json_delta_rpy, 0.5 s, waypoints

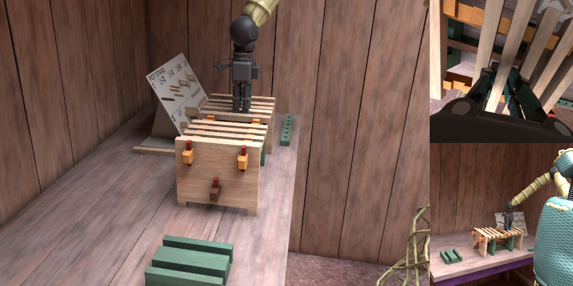R 721 -168 207, 0 0 -100, -6 -100 0, 23. Base. Camera 611 1066 621, 14 -91 -40, -99 -16 0

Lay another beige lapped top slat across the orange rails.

{"arm": {"position": {"x": 0.1, "y": -0.3, "z": -2.8}, "rotation": {"roll": 0.0, "pitch": 0.2, "yaw": 0.0}, "grip": 0.00}}
